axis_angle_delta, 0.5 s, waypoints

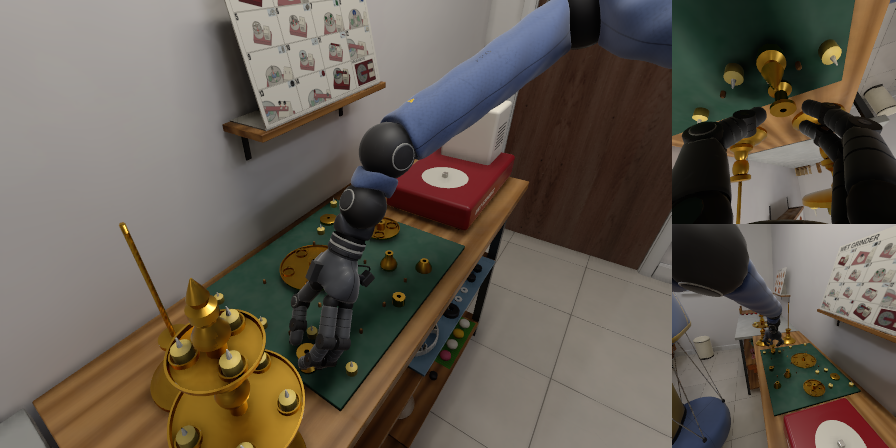R 703 -103 843, 11 57 -82, -88 44 18, 45, tips 0 -35 176, 15 32 178, -15 32 178. Base. Camera 421 186 1373, 47 -67 -57, -84 -55 -5

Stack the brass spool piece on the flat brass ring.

position: 0.0 0.0 -0.6; rotation: 0.15 -0.78 -0.61 0.1; gripper: 2.9; thumb: 0.0 1.1 0.0; index: 0.0 -1.1 0.0; middle: 0.0 -1.1 0.0
base: 0.0 0.0 0.0
